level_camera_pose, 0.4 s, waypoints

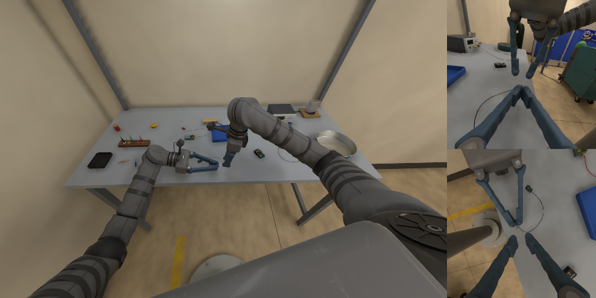R 15 498 386, -18 98 3, 11 -1 99, 18. L -35 528 383, 97 24 -1, -1 0 -100, 0. Camera 576, 0 74 67, 100 0 0
R504624347482598503511499599018 L491632346597524499499500400000

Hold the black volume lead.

R513623353486597521581499558048 L491632346597526502501504400000
